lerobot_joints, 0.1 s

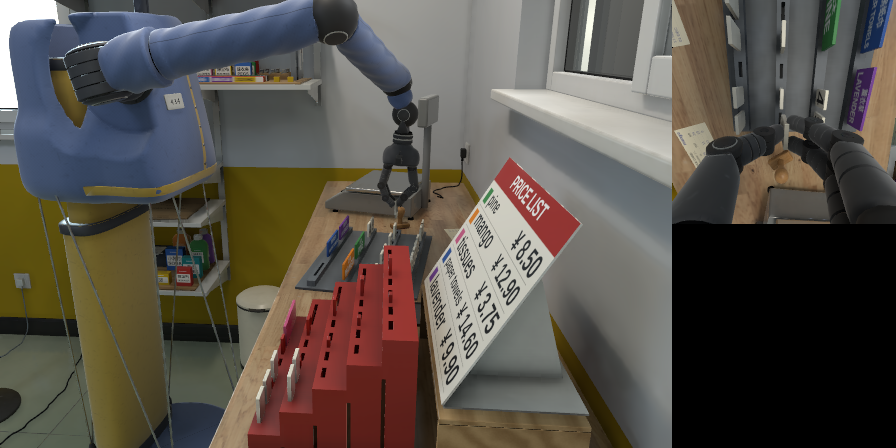R joints 105 -6 -116 83 -64 21 1, 723 244 135, -7 0 -100, -100 2 7, 0, tips 0 -9 176, 15 12 178, -15 13 177. Torso joints 835. Base. Camera 951 -1421 586, -23 92 -30, 97 24 -1
{"j1.pos": 104.7, "j2.pos": -6.3, "j3.pos": -115.9, "j4.pos": 82.7, "j5.pos": -64.3, "j6.pos": 21.4, "j7.pos": 0.8, "grip.pos": 0, "thumb_x.pos": 0.0, "thumb_y.pos": -9.5, "thumb_z.pos": 175.9, "index_x.pos": 15.2, "index_y.pos": 12.4, "index_z.pos": 177.8, "middle_x.pos": -15.2, "middle_y.pos": 13.0, "middle_z.pos": 177.4, "t1.pos": 835.4, "forward.pos": 0.0, "left.pos": 0.0, "turn_left.pos": 0.0}

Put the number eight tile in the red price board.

{"j1.pos": 105.6, "j2.pos": -0.9, "j3.pos": -113.9, "j4.pos": 87.8, "j5.pos": -66.1, "j6.pos": 20.5, "j7.pos": 7.1, "grip.pos": 0, "thumb_x.pos": 0.0, "thumb_y.pos": 16.0, "thumb_z.pos": 162.0, "index_x.pos": 15.2, "index_y.pos": -8.2, "index_z.pos": 168.1, "middle_x.pos": -15.2, "middle_y.pos": -5.6, "middle_z.pos": 169.2, "t1.pos": 835.1, "forward.pos": -0.1, "left.pos": -0.1, "turn_left.pos": 0.0}
